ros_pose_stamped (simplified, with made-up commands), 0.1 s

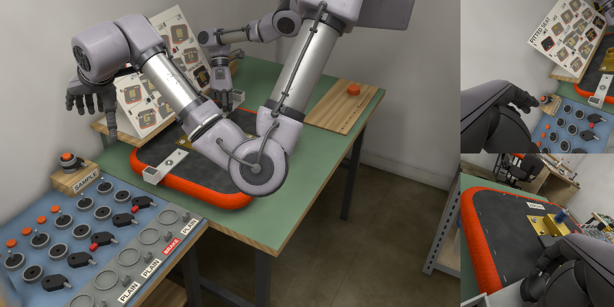R 420 -300 75, 0 1 -100, -37 93 1, 32, tips 14 23 124, 23 70 125, 5 69 125, -11 40 63, -27 37 57. L 475 325 405, 6 7 -100, -74 67 0, 96, tips 15 12 123, 26 -105 124, 5 -106 125, -16 -106 122, -40 -102 103. Base. Camera -11 948 893, 25 -74 -62, -95 -30 -3
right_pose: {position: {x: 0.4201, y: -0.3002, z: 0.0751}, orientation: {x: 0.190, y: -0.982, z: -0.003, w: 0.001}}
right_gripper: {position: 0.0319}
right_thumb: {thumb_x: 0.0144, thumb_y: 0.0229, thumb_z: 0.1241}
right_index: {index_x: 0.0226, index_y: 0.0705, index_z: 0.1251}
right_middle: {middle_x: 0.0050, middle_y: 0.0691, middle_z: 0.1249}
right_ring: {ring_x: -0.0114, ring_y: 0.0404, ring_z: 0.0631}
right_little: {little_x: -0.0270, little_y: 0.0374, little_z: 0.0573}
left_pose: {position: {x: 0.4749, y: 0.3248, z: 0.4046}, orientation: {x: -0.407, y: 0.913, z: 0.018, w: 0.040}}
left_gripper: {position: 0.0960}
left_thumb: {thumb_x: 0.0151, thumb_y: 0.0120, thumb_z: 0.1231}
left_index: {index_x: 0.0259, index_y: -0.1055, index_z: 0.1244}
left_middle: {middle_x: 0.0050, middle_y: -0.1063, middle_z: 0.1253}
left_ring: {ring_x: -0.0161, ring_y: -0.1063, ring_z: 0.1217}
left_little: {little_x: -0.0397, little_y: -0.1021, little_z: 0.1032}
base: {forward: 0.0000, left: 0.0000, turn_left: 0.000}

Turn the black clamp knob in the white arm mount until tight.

right_pose: {position: {x: 0.4202, y: -0.3003, z: 0.0751}, orientation: {x: 0.065, y: -0.998, z: 0.001, w: 0.001}}
right_gripper: {position: 0.0171}
right_thumb: {thumb_x: 0.0168, thumb_y: 0.0446, thumb_z: 0.1186}
right_index: {index_x: 0.0216, index_y: 0.0584, index_z: 0.1221}
right_middle: {middle_x: 0.0050, middle_y: 0.0590, middle_z: 0.1209}
right_ring: {ring_x: -0.0114, ring_y: 0.0404, ring_z: 0.0601}
right_little: {little_x: -0.0270, little_y: 0.0374, little_z: 0.0561}
left_pose: {position: {x: 0.4748, y: 0.3246, z: 0.4046}, orientation: {x: -0.407, y: 0.913, z: 0.018, w: 0.040}}
left_thumb: {thumb_x: 0.0150, thumb_y: 0.0119, thumb_z: 0.1231}
left_index: {index_x: 0.0259, index_y: -0.1054, index_z: 0.1244}
left_middle: {middle_x: 0.0050, middle_y: -0.1062, middle_z: 0.1253}
left_little: {little_x: -0.0397, little_y: -0.1020, little_z: 0.1032}
base: {forward: -0.0001, left: 0.0000, turn_left: 0.000}
